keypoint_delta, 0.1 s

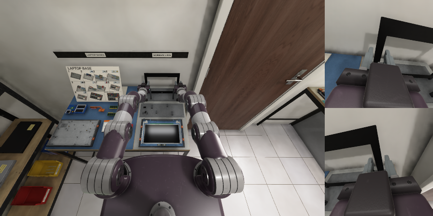R 137 730 774, -6 25 97, 100 1 6, 34. L -141 730 775, 8 24 97, 100 -2 -8, 34. Base. Head 0 55. Camera 850, 0 82 57, 100 0 0

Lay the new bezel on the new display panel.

R500501500517499502483499500 L500500500483501500517501498 B500500500
